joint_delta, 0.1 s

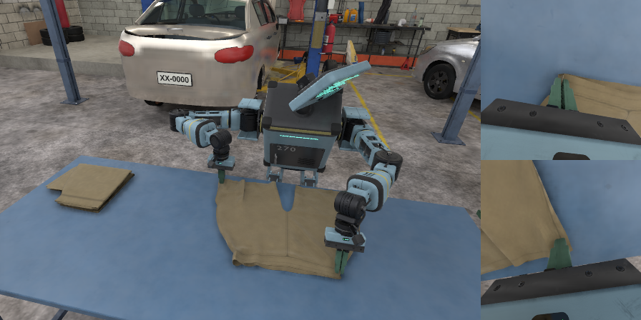R joints 128 78 -89 138 -86 92 61, 359 -319 836, -1 1 -100, -1 -100 -1, 0. L joints 126 16 -91 53 78 -72 38, 754 156 843, 38 -1 -92, -1 -100 0, 3. Torso joints 288. Base. Camera 1408 -44 1588, -85 -15 -51, -19 98 2

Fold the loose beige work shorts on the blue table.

R515497517497526520502500 L500500500500500500501497 B500500500
